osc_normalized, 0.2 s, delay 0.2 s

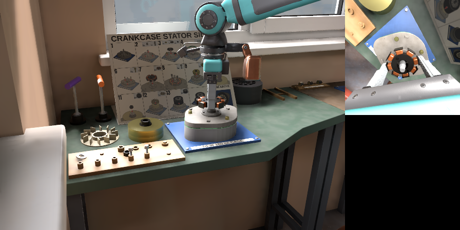R 627 -181 107, 0 0 -100, 5 -100 0, 82. Base. Camera 611 690 396, 14 -92 -36, -99 -14 -1

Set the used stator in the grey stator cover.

[-0.002, 0.002, -0.021, 0.000, 0.000, 0.000, -0.30, 0.000, 0.000, 0.000]
